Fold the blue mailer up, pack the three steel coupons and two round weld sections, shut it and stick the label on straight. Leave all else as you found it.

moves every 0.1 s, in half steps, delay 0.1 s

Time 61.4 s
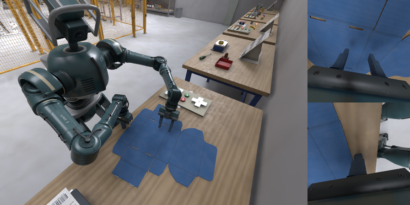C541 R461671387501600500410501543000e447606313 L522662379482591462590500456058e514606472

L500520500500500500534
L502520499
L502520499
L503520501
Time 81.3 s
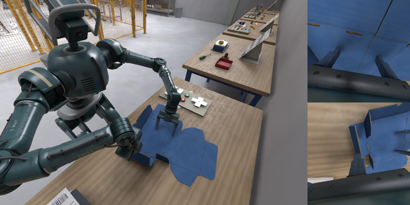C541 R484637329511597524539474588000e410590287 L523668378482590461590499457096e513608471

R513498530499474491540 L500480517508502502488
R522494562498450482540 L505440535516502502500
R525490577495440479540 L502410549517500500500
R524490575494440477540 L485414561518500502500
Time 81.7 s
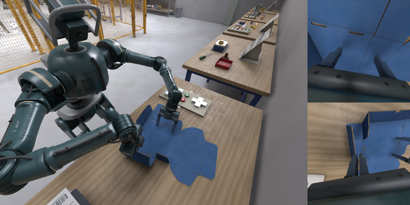C541 R487636335512596525521473594010e413591288 L523662382481592466590503456084e514605472

R526496571496440476540e539500515 L466428568518500502500
R527506569497438478540 L453440573518502502500e496458548
R525518565495438479540 L438450573518502502500e494458545
R527530561495440479538 L427460571519500504500
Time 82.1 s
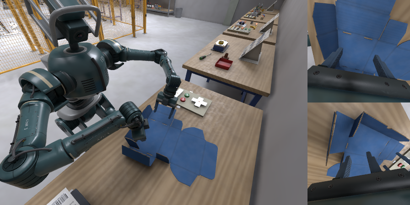C541 R492635351517594528472477593046e422592292 L516646396480596479590509457084e514595481

R529540558497440478500 L416478566519500504500
R531544556497440478500 L409488559519500504500
R528548556495440479500 L404494555519500504500
R528548556495442479500 L409496551518500502500
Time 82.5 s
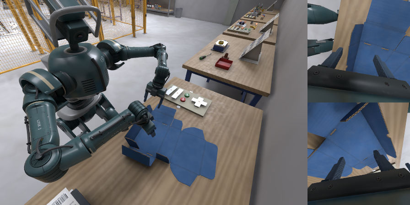C541 R499643364518592534431487571082e431598297 L499640410479597492590516458084e513591489

R526556553497452481500e534528533 L443498533511502502500
R524570547498466487500e530532533 L479500512
R519586535500482493500e520540530
R512594525
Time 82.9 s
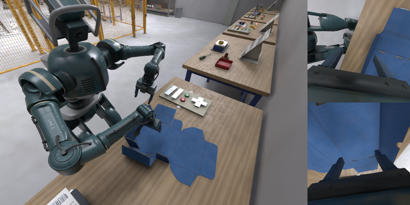C541 R505658377517591538409500541084e440607306 L487640418478598500589520459084e512589491

R506574513
R501548504
R499524498
hold
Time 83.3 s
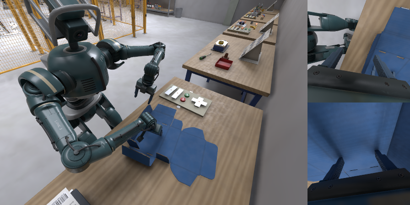C541 R506669379517590539409500540084e440611308 L487640417478598500589520459084e512589491

hold
hold
L476516514
L451536528
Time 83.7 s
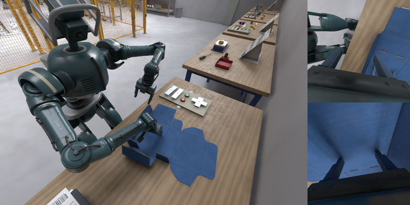C541 R506669379517590540408499540084e440612308 L486640418478598500589520459084e512590492

L457556526
L478570517
L494578509
L506576506499500498500e494528506
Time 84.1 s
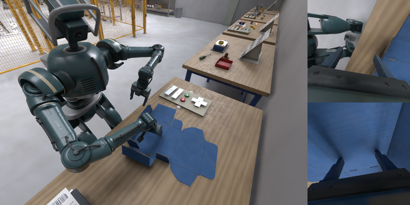C541 R506669379517590540408499540084e440612308 L479651422478598500589520460084e510595494

L534554504494500487500
L557528503489500476500
L566512494489500473500
L561508480491500480500
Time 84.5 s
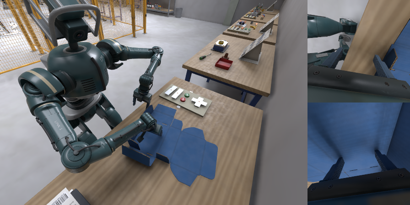C541 R506669379517590540408499540084e440612308 L486663423489599495591508459083e508599498

L554506459491500489500
L545502441490500499500
L524500428484500506500
L500500425480500509500
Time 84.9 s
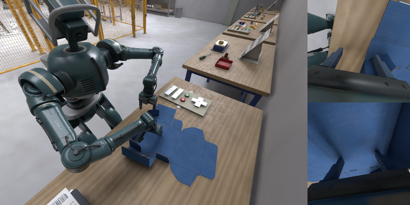C541 R506669379517590540408499540084e440612308 L497664413495599488591500459083e511600492

L475502430478500510500e508514468
L455502441478500510500
L439500464
L440500482494500502500
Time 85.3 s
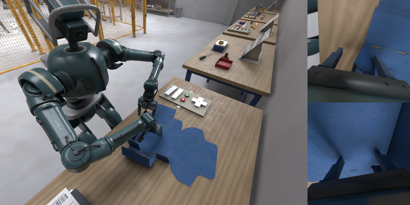C541 R506669379517590540408499540084e440612308 L490664400488595473591500459084e512604487

L492500481498500501500
L552498470
L582496464
L580490468
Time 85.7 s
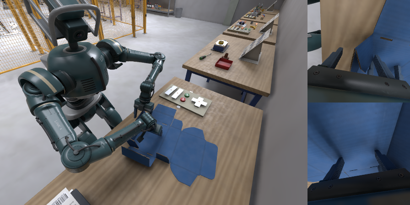C541 R506669379517590540408499540084e440612308 L492663395487595472591500459084e513604482

L550464488
L517434510e503462512
L503416522e501452523
L503420519
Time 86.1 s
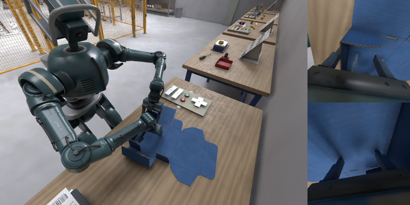C541 R506669379517590540408499540084e440612308 L500655393487595472591500459084e514600483

L503450512
hold
hold
hold
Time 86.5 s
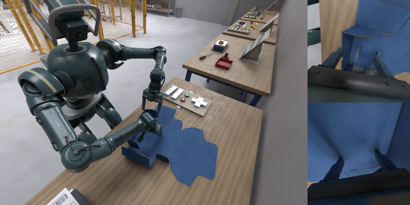C541 R506669379517590540408499540084e440612308 L500644396488595472591500459084e513594486

L502502499
hold
L503502498
hold
hold
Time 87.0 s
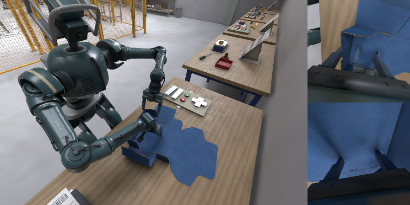C541 R506669379517590540408499540084e440612308 L500644396487595472591500459084e513594486

hold
L539502508507472503460
L575504515512444504460
L589502517513434505460
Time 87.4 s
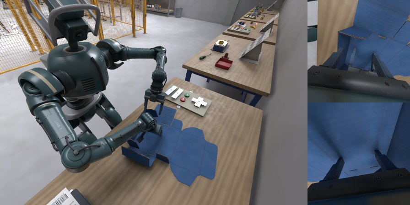C541 R506669379517590540408499540084e440612308 L506644397490596473596502472076e513594486

L589502517513432505460
L586508517514432503460
L580518519514434503460e504492485
L576530519515434504460e505494482
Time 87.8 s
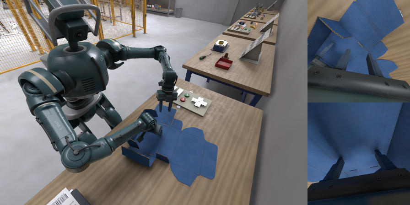C541 R506669379517590540408499540084e440612308 L526646401499598481596507528035e514592485

L571540520515434504465
L567548520514434503500
L564552520514434503500
L563552518514434503500
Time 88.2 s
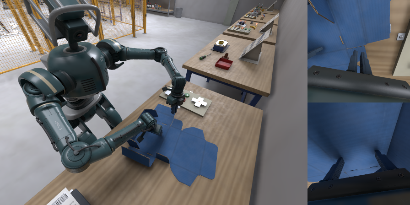C541 R506669379517590540408499540084e440612308 L541656405501600492570505571000e515595479

L559554516514436503500
L541560511509456503500
L522562504504478502500
L506540494502492499500
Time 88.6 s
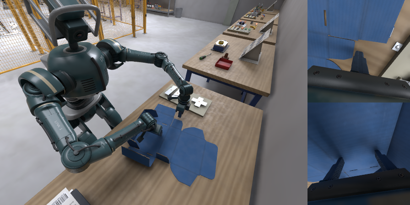C541 R506669379517590540408499540084e440612308 L550668407499600500542500591000e515601472

L498514487e501498487
L495502482
L493502483
L497502488
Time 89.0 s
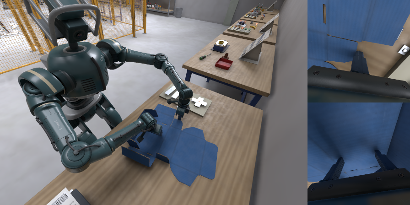C541 R506669379517590540408499540084e440612308 L549670405501600501541499591000e515600470

hold
hold
L496496491
L497492492
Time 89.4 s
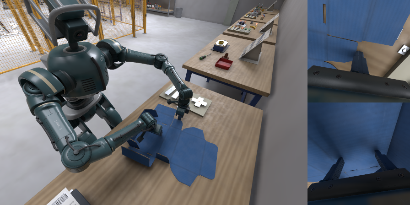C541 R506669379517590540409499540084e440612308 L549669405501600501541498591000e515600469

L497486492
L496482491
L497478488
L494472484
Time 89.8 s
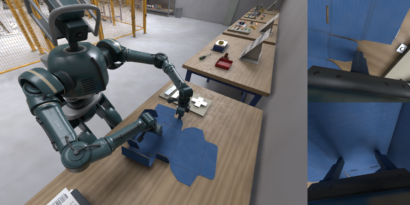C541 R506669379517590540409499540084e440612308 L549667405501600501541499591000e515599470

L490458475
L484450462
L480452448
L475464442
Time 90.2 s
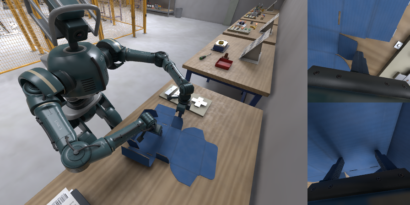C541 R506669379517590540409499541084e440612308 L546656399501600501541499591000e516595466

L474482436
L473498434e496496452
L473516434e494504448
L477534441e493510450
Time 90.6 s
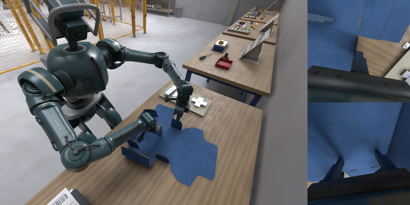C541 R506669379517590540409499541084e440612309 L541651387500600500541500591000e516593459

L480550453
L484552462
L492560477
L497556492
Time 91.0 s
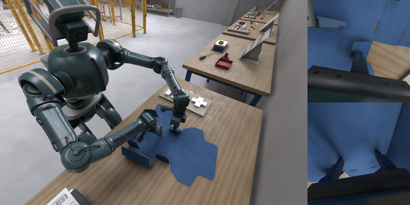C541 R506669379517590540409499541084e440612308 L537662378500600500541500591000e514597449

L508502516
L518448538
L528438563
L531460583
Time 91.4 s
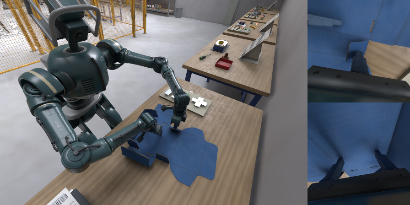C541 R506669379517590540409499541084e440612308 L540658385500600500541500591000e515596455

L520486595e505486593
L502504600e499488599
L489516602
L483522600
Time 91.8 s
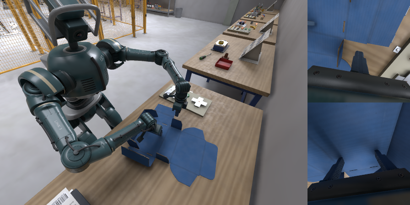C541 R506669379517590540409499540084e440612308 L541657407501600500541500591000e515594476

L480524600
L479524601
L478524599499500503500
L480528595
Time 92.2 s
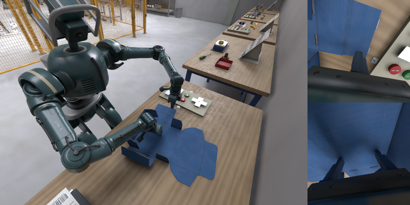C541 R506669379517590540409499540084e440612308 L537661426501600500541500591000e511595492

L486540565
L492550532
L495536503
L496514491
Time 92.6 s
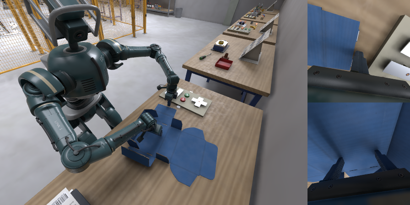C541 R506669379517590540409499540084e440612308 L534670437500600500541500591000e505598504

L495504482
L495504482e509496484
L496504486
hold
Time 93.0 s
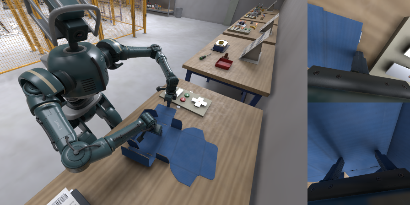C541 R506669379517590540409499540084e440612308 L533670436501600501541499591000e506598503

hold
L498498489
L500492493
L499486491
L498482489
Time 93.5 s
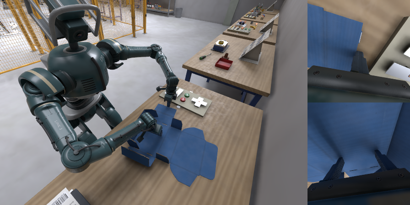C541 R506669379517590540409499540084e440612308 L533669436501600501541499591000e506597503

L497476488
L496470483
L492458474
L487450463
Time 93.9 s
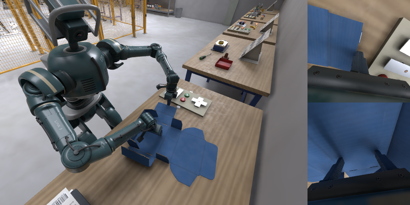C541 R506669379517590540409499540084e440612308 L533664435501600501541499591000e506596503

L482452452
L478462442
L475476435
L474492433
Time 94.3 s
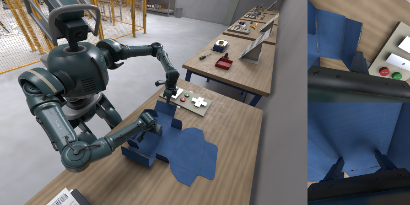C541 R506669379517590540409499540084e440612308 L530653428500600501541499591000e509593498

L475510435e518502452
L479524440e517502450
L480538446e514514452
L484538458
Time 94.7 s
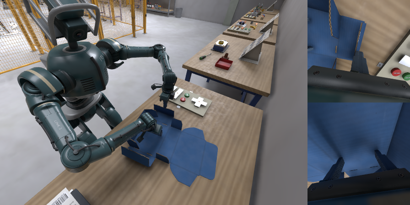C541 R506669379517590540409499540084e440612308 L524653415500600500541500591000e513592488

L501528497
L520520540
L524528554
L520544544
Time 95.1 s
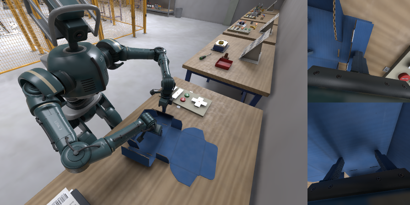C541 R506669379517590540409499540084e440612308 L524659413500600500541500591000e513595487

L512552525
L507546510498500501500
L503516501484500506500
L499486496472500512500
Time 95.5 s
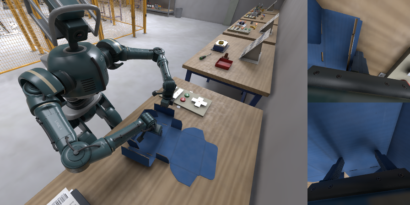C541 R506669379517590540409499540084e440612308 L526669420499600498541502591000e510600494

L497472492463500517500
L495474489460500520500e476498550
L493476486457500519500e477500542
L492474481459500518500
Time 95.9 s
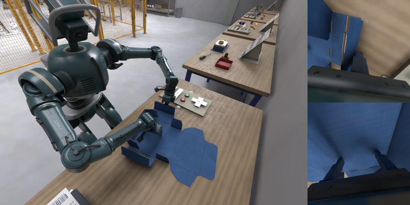C541 R506669379517590540409499540084e440612308 L526664419489596475540528588000e507599502

L488466472475500512500
L485462464
L480464456
L478472450
